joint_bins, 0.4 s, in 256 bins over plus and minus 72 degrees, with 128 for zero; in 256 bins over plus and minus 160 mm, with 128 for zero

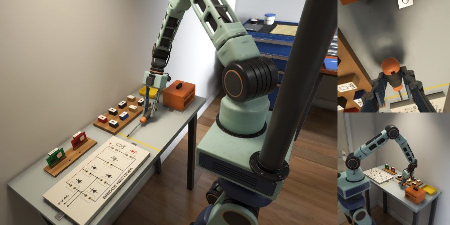R joints 33 49 8 101 25 45 42, 475 -105 51, 1 44 -90, -100 0 -1, 33. Torso joints 422. Base. Camera -75 551 655, 45 -67 -59, -85 -53 -4

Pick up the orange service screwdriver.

98 106 112 143 114 115 157 0 128 128 128 128
